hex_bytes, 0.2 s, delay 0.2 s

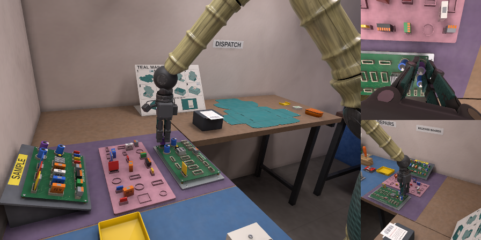R -44 385 792, 0 100 0, -18 0 98, 17. Base. Camera 448, 2 37 93, 100 -6 0

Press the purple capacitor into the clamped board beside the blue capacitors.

7F47FC8067F28117FDFF2800800800
